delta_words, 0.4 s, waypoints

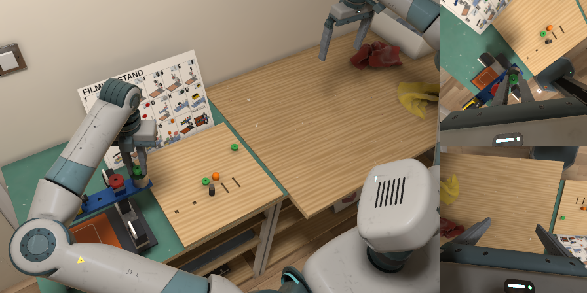R 400 775 1062, 0 100 0, -90 0 -44, 128. L -203 855 639, 0 100 0, 100 0 -2, 24. Camera 1123, 1 76 64, 100 -2 0

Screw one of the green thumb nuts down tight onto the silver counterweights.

R right 0 tipaway 0 L right 0 ccw 15 open 11
